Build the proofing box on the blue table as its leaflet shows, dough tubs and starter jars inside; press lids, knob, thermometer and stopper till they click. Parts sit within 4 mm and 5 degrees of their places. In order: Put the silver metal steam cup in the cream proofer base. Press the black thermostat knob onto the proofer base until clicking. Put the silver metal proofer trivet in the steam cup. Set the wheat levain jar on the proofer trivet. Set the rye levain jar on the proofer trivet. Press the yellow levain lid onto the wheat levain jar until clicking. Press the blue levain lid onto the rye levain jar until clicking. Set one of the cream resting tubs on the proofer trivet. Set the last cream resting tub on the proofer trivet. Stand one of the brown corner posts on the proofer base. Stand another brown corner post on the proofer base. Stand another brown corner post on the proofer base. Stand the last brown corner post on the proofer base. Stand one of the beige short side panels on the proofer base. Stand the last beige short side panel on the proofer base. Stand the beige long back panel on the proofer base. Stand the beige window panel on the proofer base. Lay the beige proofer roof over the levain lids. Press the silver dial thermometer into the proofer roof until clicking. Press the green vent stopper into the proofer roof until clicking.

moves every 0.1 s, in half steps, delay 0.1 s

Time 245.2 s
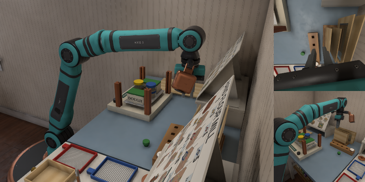C526 R549607447500600500594500467021

R522532480499518499500
R507518493
hold
hold
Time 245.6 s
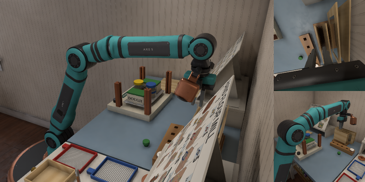C526 R554612443500600500590500455021

hold
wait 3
R498498504
hold
hold
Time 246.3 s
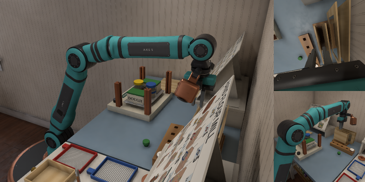C526 R554612443501600500590500455021

hold
R497516503
R497536503
R496560504
R493570504
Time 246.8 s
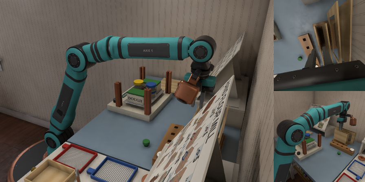C526 R554616443501600500590499456021

R493564504
R493548504
R496526504
hold
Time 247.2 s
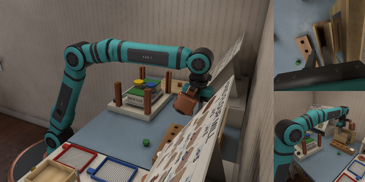C526 R553626443500600500590500456021

hold
R497498503499502501479
hold
hold
